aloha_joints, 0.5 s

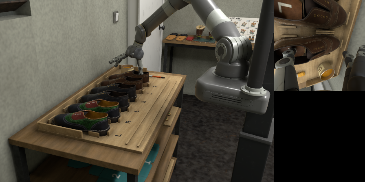R joints 40 51 24 84 -22 37 -38, 729 -237 105, 33 7 -94, 92 19 33, 152, tips 0 -92 176, 30 123 158, 0 90 178, -30 125 157. Torso joints 852. Base. Camera -135 1151 641, 46 -80 -39, -86 -50 2
[0.692, 0.897, 0.418, 1.465, -0.384, 0.648, -0.664, 1.00, 0.000, -0.092, 0.176, 0.030, 0.123, 0.158, 0.000, 0.090, 0.178, -0.030, 0.125, 0.157, 0.852, 0.000, 0.000, 0.000]

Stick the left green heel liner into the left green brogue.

[0.701, 0.894, 0.424, 1.479, -0.378, 0.630, -0.663, 1.00, 0.000, -0.094, 0.175, 0.030, 0.124, 0.157, 0.000, 0.090, 0.178, -0.030, 0.124, 0.157, 0.852, 0.000, 0.000, 0.000]
